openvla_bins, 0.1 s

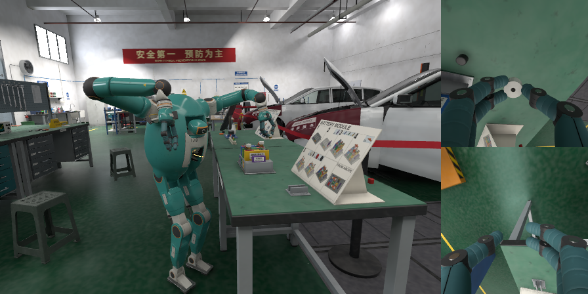R -196 -4 938, 16 98 -11, 13 9 99, 31, tips 0 -25 146, 12 24 147, -12 24 147. L 316 -86 1551, 28 96 8, 89 -29 34, 17, tips 0 18 145, 12 -17 147, -12 -17 146. Base. Camera 378, -3 -98 -19

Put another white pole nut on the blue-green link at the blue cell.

128 128 128 128 128 128 63 128 128 128 128 128 128 128 128 128 119 126 112 124 109 130 4 128 128 128 128 128 128 128 128 128 128 128 128
